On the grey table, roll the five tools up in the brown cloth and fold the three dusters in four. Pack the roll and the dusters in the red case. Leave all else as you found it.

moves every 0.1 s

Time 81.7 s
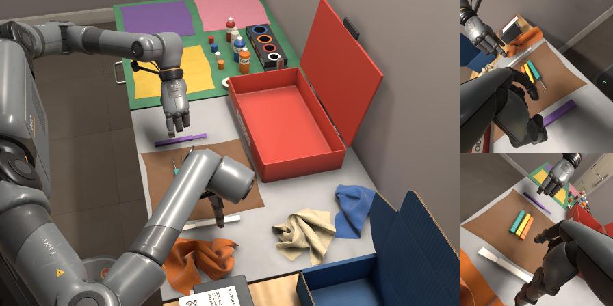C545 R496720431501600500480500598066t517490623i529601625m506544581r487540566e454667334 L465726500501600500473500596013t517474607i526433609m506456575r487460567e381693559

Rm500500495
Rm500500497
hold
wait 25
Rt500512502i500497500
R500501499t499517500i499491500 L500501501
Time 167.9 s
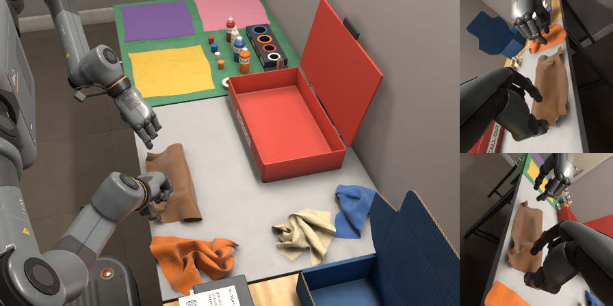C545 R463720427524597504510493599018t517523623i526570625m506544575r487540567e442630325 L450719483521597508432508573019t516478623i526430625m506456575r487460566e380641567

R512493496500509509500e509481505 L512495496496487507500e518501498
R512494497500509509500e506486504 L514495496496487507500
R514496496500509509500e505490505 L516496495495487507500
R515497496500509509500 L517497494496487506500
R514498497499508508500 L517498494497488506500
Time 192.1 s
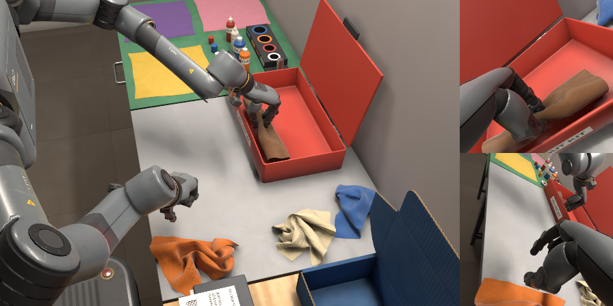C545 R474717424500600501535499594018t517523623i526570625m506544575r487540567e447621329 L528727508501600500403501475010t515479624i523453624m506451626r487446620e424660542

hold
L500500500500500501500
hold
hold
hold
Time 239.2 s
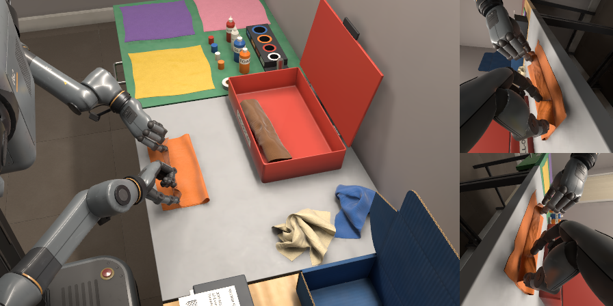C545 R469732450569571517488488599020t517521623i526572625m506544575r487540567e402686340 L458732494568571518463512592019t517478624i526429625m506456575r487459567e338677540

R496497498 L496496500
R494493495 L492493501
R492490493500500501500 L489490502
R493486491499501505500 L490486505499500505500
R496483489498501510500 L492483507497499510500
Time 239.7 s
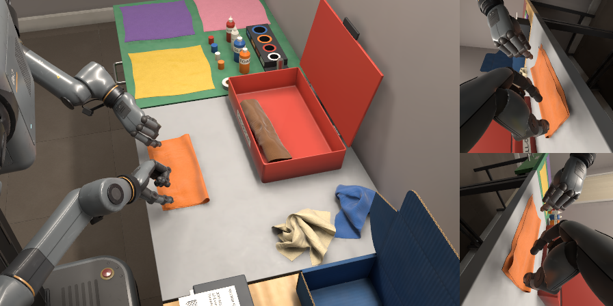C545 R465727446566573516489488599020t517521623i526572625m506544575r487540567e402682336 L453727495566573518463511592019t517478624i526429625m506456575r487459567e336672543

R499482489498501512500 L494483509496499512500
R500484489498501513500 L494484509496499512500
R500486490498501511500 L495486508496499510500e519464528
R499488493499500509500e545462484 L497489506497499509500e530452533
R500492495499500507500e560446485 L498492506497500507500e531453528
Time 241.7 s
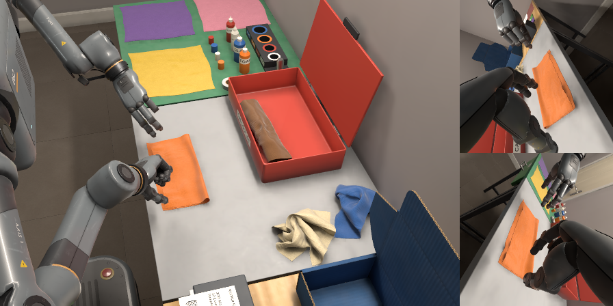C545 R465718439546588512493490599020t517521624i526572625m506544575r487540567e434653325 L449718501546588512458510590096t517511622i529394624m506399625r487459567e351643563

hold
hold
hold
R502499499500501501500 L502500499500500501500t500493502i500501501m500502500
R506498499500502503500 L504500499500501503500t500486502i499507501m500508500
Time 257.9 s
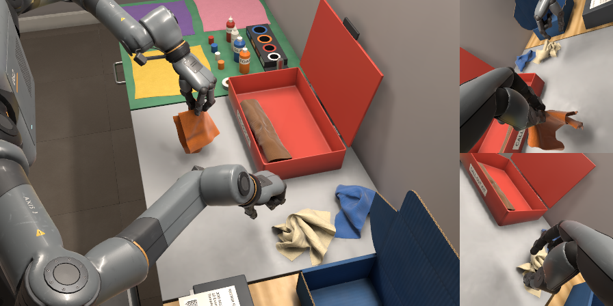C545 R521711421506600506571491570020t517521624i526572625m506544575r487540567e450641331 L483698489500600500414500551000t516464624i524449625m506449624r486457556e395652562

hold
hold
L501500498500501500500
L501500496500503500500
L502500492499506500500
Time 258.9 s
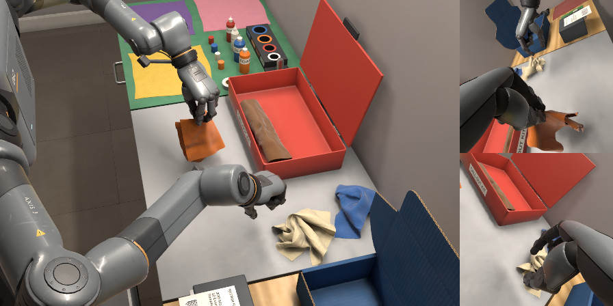C545 R521711421506600506571491570020t517521624i526572625m506544575r487540567e450641331 L485699480502600497431504573000t516464624i524449625m506450624r486457556e401652560

L502504488498514499500
L502505489498514499500
L501505489498514498500
L500505490498513498500
L500507492498513498500
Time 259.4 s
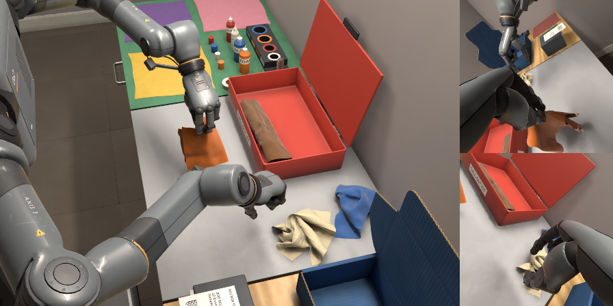C545 R521711421506600506571491570020t517521624i526572625m506544575r487540567e450641331 L486702474504600492453508588000t516464624i524449625m506450624r486457556e406653557

L500508492497513498500
L499512493495512498500
L498516494493511498500
L498518498491510497500
L498518503490508497500
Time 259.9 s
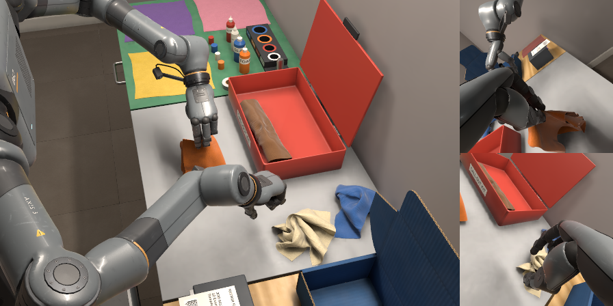C545 R521711421506600506571491570020t517521624i526572625m506544575r487540567e450641331 L485710471506598479474522594000t516464624i524449625m506450624r486457556e407659555

L497517510490504497500
L496515516490501497500
L495513519491500498500
L495513520492500498500
L495513520493500498500
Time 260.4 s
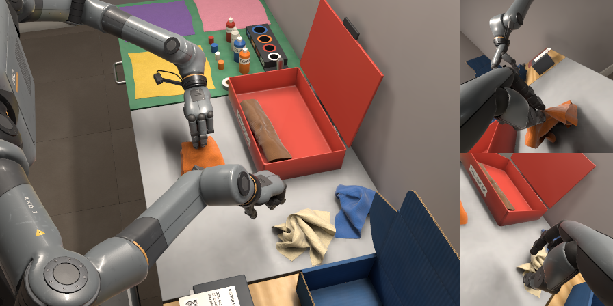C545 R521711421506600506571491570020t517521624i526572625m506544575r487540567e450641331 L483718479510592462477539589000t516464624i524449625m506450624r486457556e398666555

L495512520493500499500
L495511520494500499500e489506500
L495511520494500499500e490505500
L495511520494500499500
L496510519494500498500
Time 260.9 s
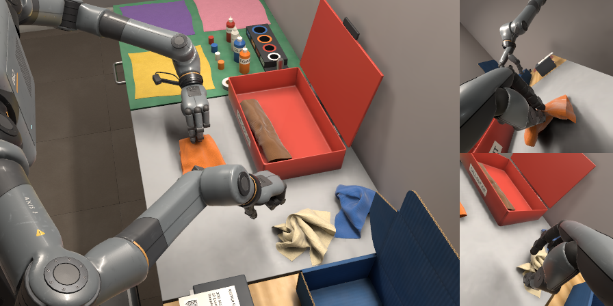C545 R521711421506600506571491570020t517521624i526572625m506544575r487540567e450641331 L480724490512586451478551583000t516464624i524449625m506450624r486457556e391670555

L495510520495500498500
L495510520495500499500
L495510520495500500500
L495509520496500499500
L495509520496500499500
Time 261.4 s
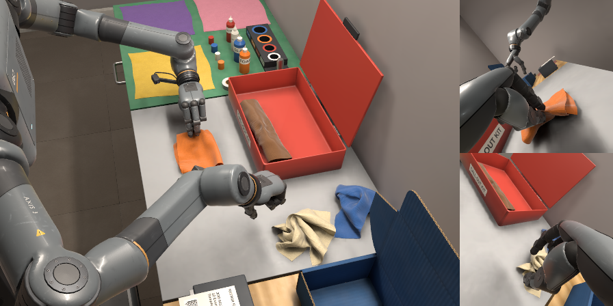C545 R521711421506600506571491570020t517521624i526572625m506544575r487540567e450641331 L478729501515581443479559578000t516464624i524449625m506450624r486457556e387674553

L495509521496500499500
L495507521496501499500e502500499
L495506520497501500500
L496506518498500500500
L496505516
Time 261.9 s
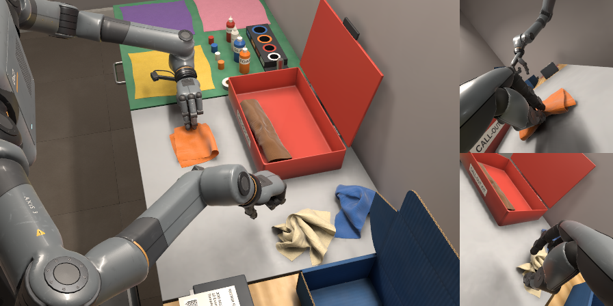C545 R521711421506600506571491570020t517521624i526572625m506544575r487540567e450641331 L475733512515577438481564575000t516464624i524449625m506450624r486457556e388675552

L497503512499500500500
L499501507
hold
L500500500
L499500500
hold
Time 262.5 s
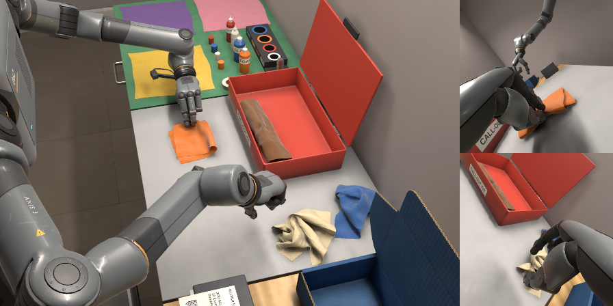C545 R521711421506600506571491570020t517521624i526572625m506544575r487540567e450641331 L474733514515577438480564574000t516464624i524449625m506450624r486457556e388675552

hold
L500503501
L500505502
hold
hold
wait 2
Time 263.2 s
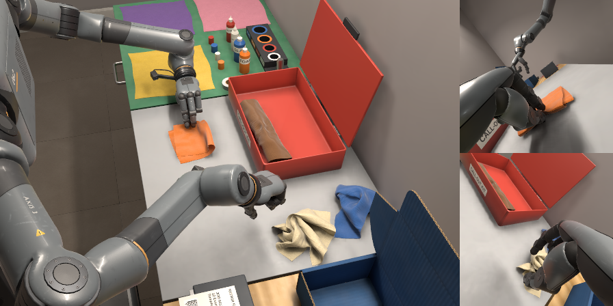C545 R521711421506600506571491570020t517521624i526572625m506544575r487540567e450641331 L474734515515577438481564574000t516464624i524449625m506450624r486457556e388675551

Lt502487496i499506498m500503498r500500501
L499500501t501496498i500495501m500495500r500501504
L499500502t501508499i501486500m500485500r500500507
L500499502t500513499i502483500m500482500r500502509
L500499502t500514500i501485499m500486500
L499500502t500511500i501492499
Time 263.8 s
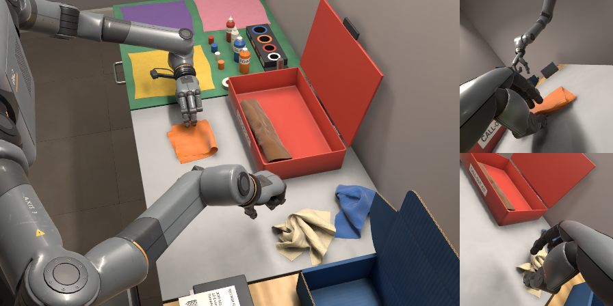C545 R521711421506600506571491570020t517521624i526572625m506544575r487540567e450641331 L474734516515577438481564574023t517471622i525432625m506431624r487460566e388675551

L499501502t500510501
L499501502t499510501
Lt499510502
R500500500 Lt499510502
Lt499510502
Lt499511501
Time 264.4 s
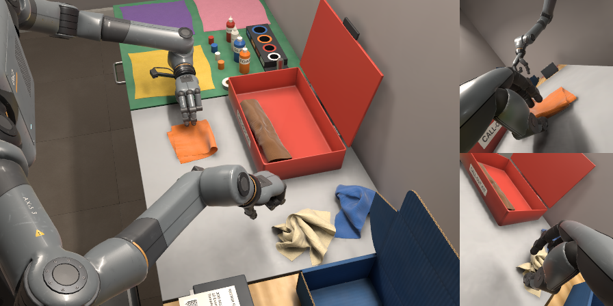C545 R521711421506600506571491570020t517521624i526572625m506544575r487540567e450641331 L474733516515577437481564574027t517474623i526430625m506430624r487460566e388675552

Lt499511501
L499502504
L498500507t499512502
L497497511
L496494514501499500500
L497490511503496501500
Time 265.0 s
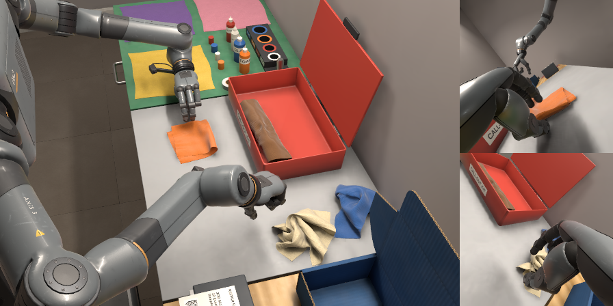C545 R521711421506600506571491570020t517521624i526572625m506544575r487540567e450641331 L473731520516577438480564574035t517482624i526430625m506430624r487460566e387674553

L498486505505492503500t499504500
L498485500507490504500t500495499e478481515
L499486498508489504500t501492499
L499487497509489505500t501492499
L499488496509489505500
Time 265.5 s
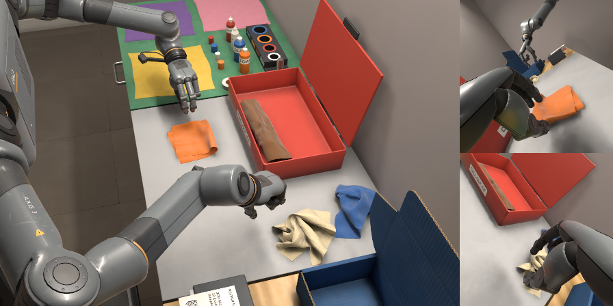C545 R521711421506600506571491570020t517521624i526572625m506544575r487540567e450641331 L472724521519586453462551577032t517479624i526430625m506430624r487460566e375664560

L499489495508488504500
L498490493508488504500
L498491492509489505500
L499492490508489505500
L500494490507490504500
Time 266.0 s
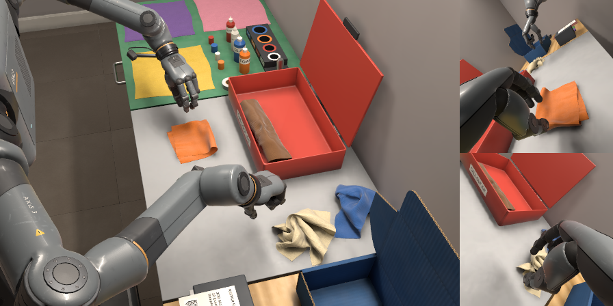C545 R521711421506600506571491570020t517521624i526572625m506544575r487540567e450641331 L471720518519594472441533573030t517477624i526430625m506430624r487460566e370649566

L500496490506491503500
L500497492505494502500
L500498495503496501500
hold
hold
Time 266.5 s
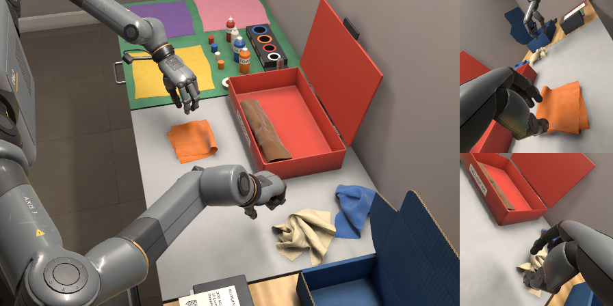C545 R521711421506600506571491570020t517521624i526572625m506544575r487540567e450641331 L472718515518597482432526569030t517477624i526430625m506430624r487460566e371642567

hold
L500500499500498501500t500503500i500496500m500497500e502495501
L500500499500496501500t500509500i501491500m500491500
L501500498501493502500t500514500i501486500m500486500
L501501497501490503500t500513500i501488500m500488500
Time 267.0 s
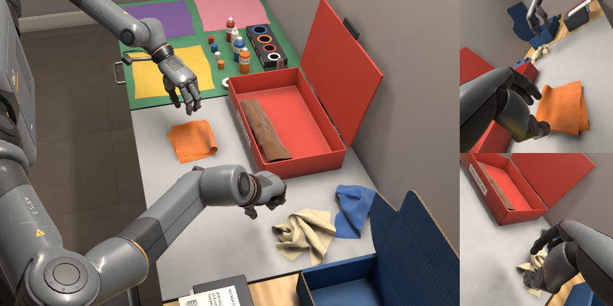C545 R521711421506600506571491570020t517521624i526572625m506544575r487540567e450641331 L472718514517597483427524565047t517485624i526421625m506421624r487460566e372640567

L502500495501487503500
L502501493502485504500
L503501494502484504500t500501500
L504502494502483503500
L504502494502483503500
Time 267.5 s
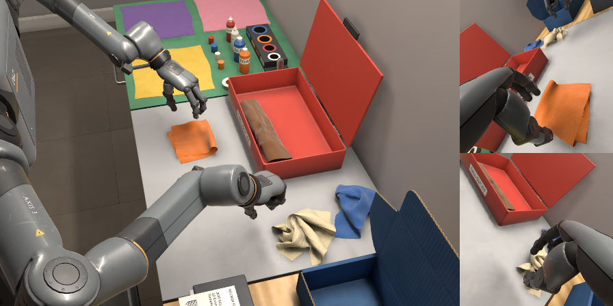C545 R521711421506600506571491570020t517521624i526572625m506544575r487540567e450641331 L473719512514599490412517545062t517493624i527414625m506414624r487460566e367653564

L504502494502484504500
L504503493502484504500
L504504493502484504500
L504504493502484504500
L503504492502484504500
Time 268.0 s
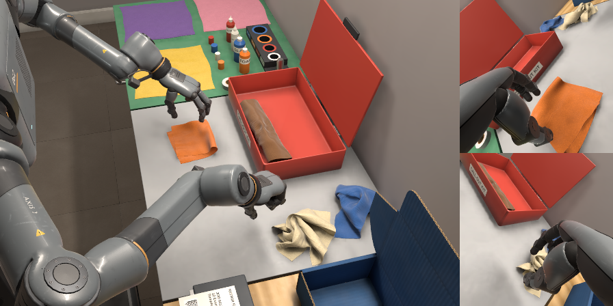C545 R521711421506600506571491570020t517521624i526572625m506544575r487540567e450641331 L475721508507600497401508513062t517493624i527414625m506414624r487460566e369670557

L504505491502484504500
L504507490501485504500
L505510490500485504500
L504514490500485504500
L503517493500488503500
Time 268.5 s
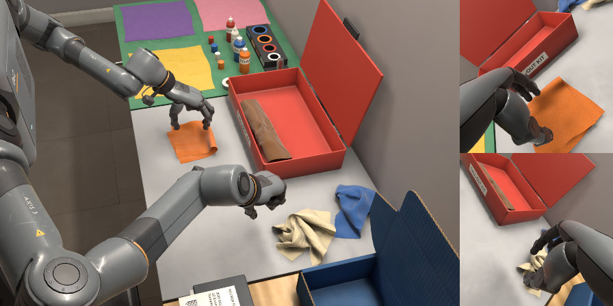C545 R521711421506600506571491570020t517521624i526572625m506544575r487540567e450641331 L477726503500600500402500482062t517493624i527414625m506414624r487460566e376683547

L501520496500492502500
L500518499
L499513500
L499506501
L500502500
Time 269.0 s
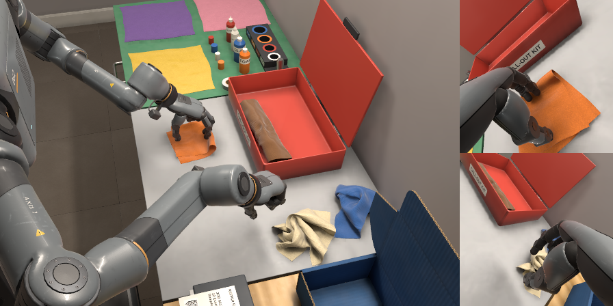C545 R521711421506600506571491570020t517521624i526572625m506544575r487540567e450641331 L477734502498600500403498475062t517493624i527414625m506414624r487460566e376686543

Le501498502
hold
hold
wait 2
L500501500
L500503500
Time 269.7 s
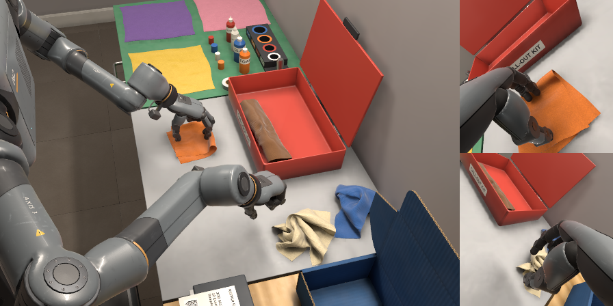C545 R521711421506600506571491570020t517521624i526572625m506544575r487540567e450641331 L477734502498600500403498476062t517493624i527414625m506414624r487460566e377686544

L500504500
L499504500
L499504500
L500504500
hold
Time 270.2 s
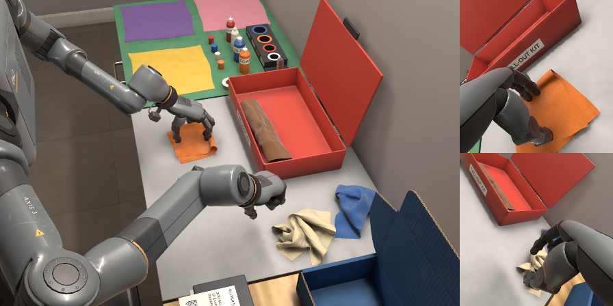C545 R521710421506600506571491570020t517521624i526572625m506544575r487540567e450641331 L477735502499600500403499476062t517493624i527414625m506414624r487460566e376686543

Lm500500501
L500504500
hold
hold
Lm500499500
L499505500
hold
hold
L500504501t500499500
Lm500499500
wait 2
Lt500495500i500505500m500505500
hold
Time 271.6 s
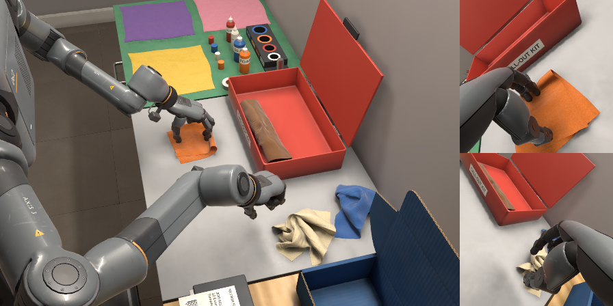C545 R521710421506600506571491570020t517521624i526572625m506544575r487540567e450641331 L477736502499600500403499476059t517491624i527415625m506416624r487460566e376686543

Lt500495500m500505500
L499504500t500495500i500505500m500505500
Li500505500m500505500
L499505500t500496500i500505500m500505500
Lt500496500i500505500m500505500
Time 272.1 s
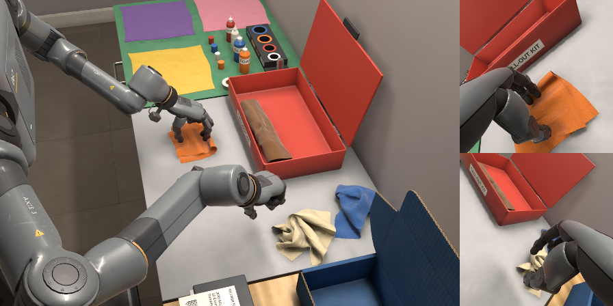C545 R521710421506600506571491570020t517521624i526572625m506544575r487540567e450641331 L478736502499600499403499476049t516487624i527420625m506423624r487460566e376686543

Lt500496500m500505500
Lt500495500i500505500m500505500
Li500505500m500505500
L499504501t501495500m500505500
Lt501495500i500505500m500505500
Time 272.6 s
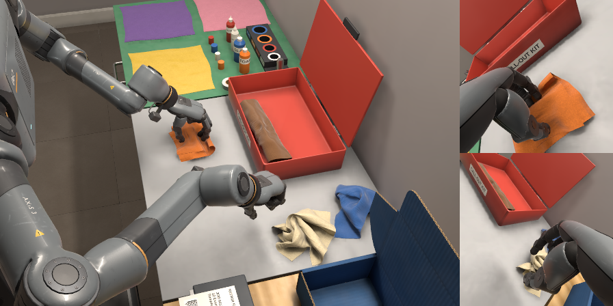C545 R521710421506600506571491570020t517521624i526572625m506544575r487540567e450641331 L478735502499600499403499476041t516484624i526424625m506430624r487460566e376686543

Lt501495500i500505500m500505500
Lt500495500i500505500m500505500
Lt500495500i500505500m500505500
Lt500495500i500505500m500505500
L499505500t500495500i500505500m500505500
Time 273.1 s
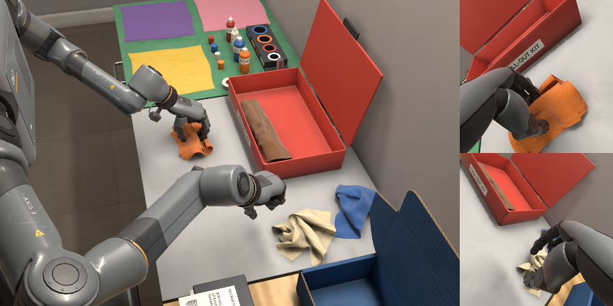C545 R521710421506600506571491570020t517521624i526572625m506544575r487540567e450641331 L477735502499600499403499476027t516478624i526430625m506438625r487460566e376686543

Lt500495500i500505500m500505500
Lt500494500i500505500m500505500
L499504501t501493500i500505500m500505500
Lt501493500i499505500m500506500
Lt500493500i499505500m500506500
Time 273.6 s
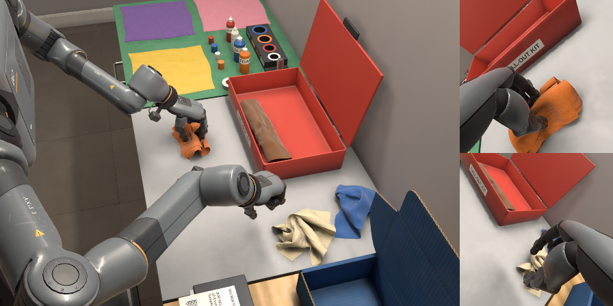C545 R521710421506600506571491570020t517521624i526572625m506544575r487540567e450641331 L477735502499600499403498476014t517472624i525437625m506445625r487460566e376686543

Lt500493500i499506500m500506500
Lt500492499i499506499m500506499
Lt500496499i499506499m500505499
Li499506500
hold
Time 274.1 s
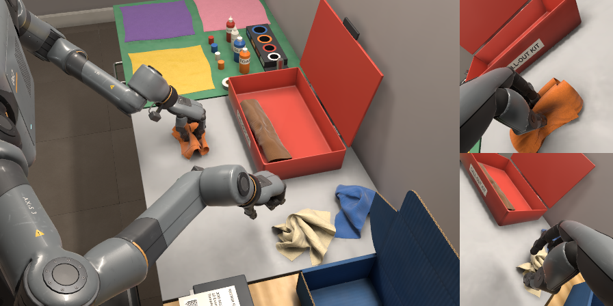C545 R521710421506600506571491570020t517521624i526572625m506544575r487540567e450641331 L477735502498600499403498476006t516470624i524445625m506450625r487460566e376686543

Li499505500
Li499507499
Lt501493499i500503499
Lt501488497i500504498m500505497r500500498
Lt502484496i500505498m500507497r500500497
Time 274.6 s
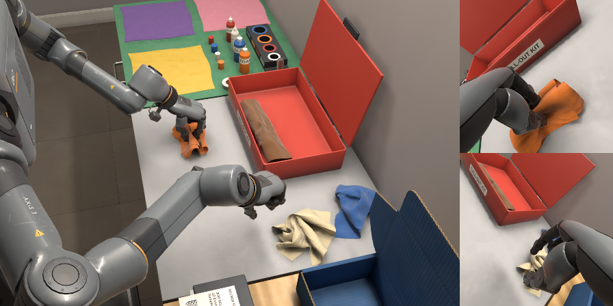C545 R521710421506600506571491570020t517521624i526572625m506544575r487540567e450641331 L477735502498600499403498476003t516469624i524448625m506451625r487460565e377686543

Lr500500497
Lr500500497
Li499506497m500507496r500500497
Lr500500497
Lr500500497
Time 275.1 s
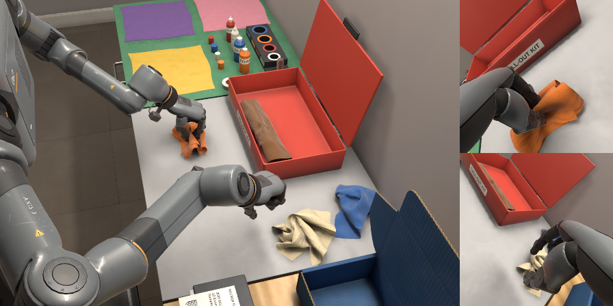C545 R521710421506600506571491570020t517521624i526572625m506544575r487540567e450641331 L477735502498600500403498476001t517467624i524448624m506451625r487460560e376686543

hold
L499504500500499500500r500499497
hold
hold
Lr500499499
hold
Lr500499499
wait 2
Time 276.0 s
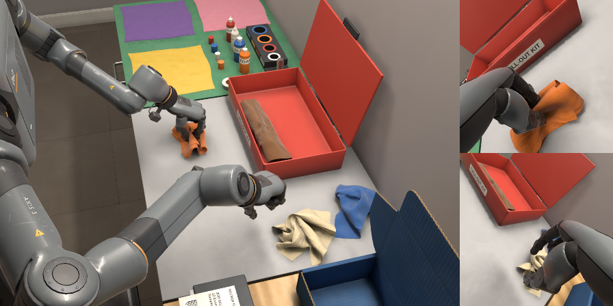C545 R521710421506600506571491570020t517521624i526572625m506544575r487540567e450641331 L477735502499600500403499475001t517467624i524448624m506451625r486457556e376686543

hold
hold
hold
L500505500
hold
L499504500
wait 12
L500502501
L500500501
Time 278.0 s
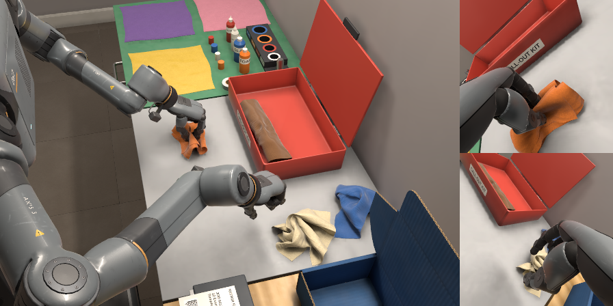C545 R521710421506600506571491570020t517521624i526572625m506544575r487540567e450641331 L477735502499600499403498475001t517467624i524448624m506451625r486457556e376686543

L500495500
L500488500
L500483500
L500481501
L500481501
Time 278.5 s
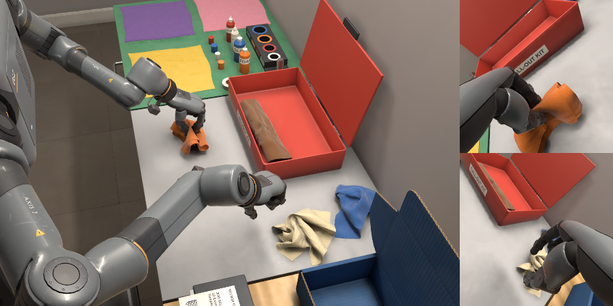C545 R521711421506600506571491570020t517521624i526572625m506544575r487540567e450641331 L477729502499600499403498475000t517467624i524448624m506451625r486457556e377685544

L500482500
L500483500
L500485500
L500490500
L500494500
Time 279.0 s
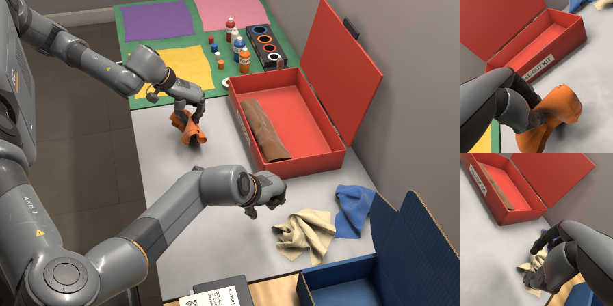C545 R521711421506600506571491570020t517521624i526572625m506544575r487540567e450641331 L477720502498600499403498475000t517467624i524448624m506451625r486457556e378684545

L500497500
hold
hold
hold
R500500501501498500500 L500499500
R499501502501496500500
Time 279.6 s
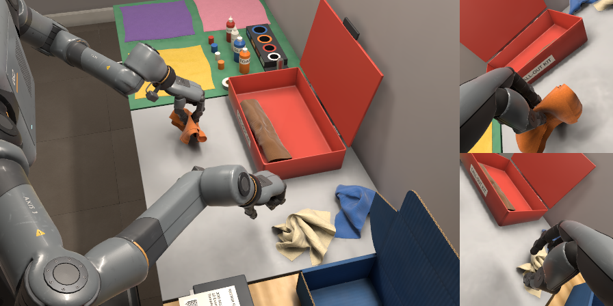C545 R521711421506600507570491570020t517521624i526572625m506544575r487540567e450641331 L477720502498600499403498475000t517467624i524448624m506451625r486457556e379684545

R498502504502494499500 L500497500
R497502506503490499500 L500496500
R496503507504487499500 L501495501
R496504508504486499500 L501495501
R496504509504486499500 L500495500
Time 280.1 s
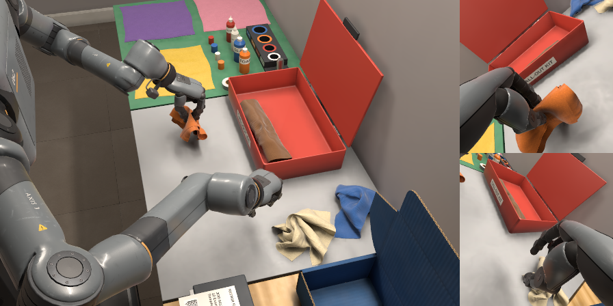C545 R520712425506599514555485582020t517521624i526572625m506544575r487540567e451639332 L478717503498600500403498475000t517467624i524448624m506451625r486457556e379683546

R497504509505486499500 L500494500
R497504508505485499500 L500494500
R496504508504485499500 L501494500e503496504
R495504509504485499500 L501494501
R495504509505485499500 L500495501
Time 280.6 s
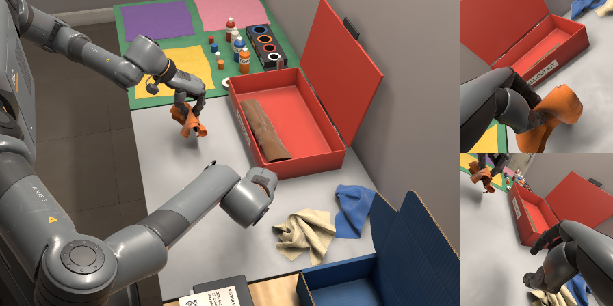C545 R518714430503597523530477592020t517521624i526572625m506544575r487540567e456639335 L478714503498600499403498475000t517467624i524448624m506451625r486457556e381682547

R495504509505485500500 L500495500
R496504509505485499500 L500494500
R497504509505486499500 L501494500
R497504509504486499500 L501494501
R496504509504485499500e507515513 L500494501
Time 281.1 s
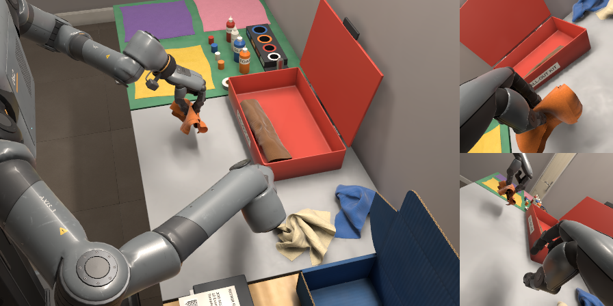C545 R515717435497595532503468595020t517521624i526572625m506544575r487540567e458650340 L478711503499600499403498475000t517467624i524448624m506451625r486457556e382682547

R496504508505485499500e508515515 L500495500
R497503508505486499500e508514516 L500495500
R496504508504486499500e508512516 L501494500
R497504508504487499500 L501494501
R498503507503489499500 L500495501
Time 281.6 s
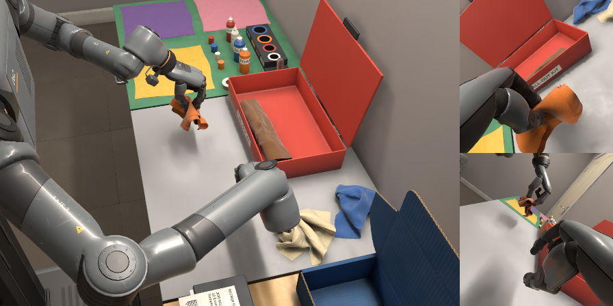C545 R513719440489592539477460589020t517521624i526572625m506544575r487540567e462657349 L478708503498600499403498475000t517467624i524448624m506451625r486457556e383681548

R498502505502492499500 L500497500
R498502503501495500500 L500498500
hold
hold
hold
hold
